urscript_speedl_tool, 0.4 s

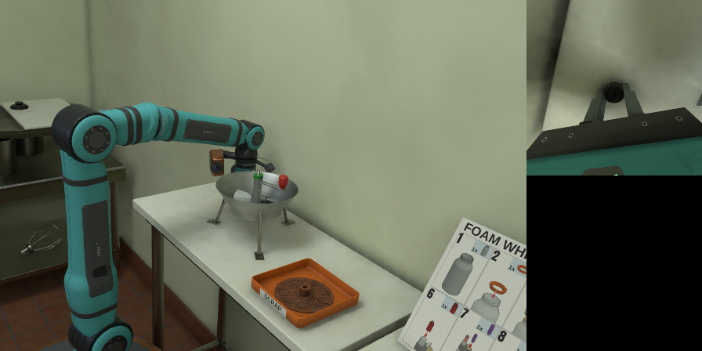R -12 712 1548, 0 100 0, -21 0 -98, 31. Camera 725, 3 37 93, 100 -7 0

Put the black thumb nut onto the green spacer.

speedl(in_tool([0.003, 0.007, -0.129, -0.01, 0.00, -0.02]), a=5)
rq_move(224)
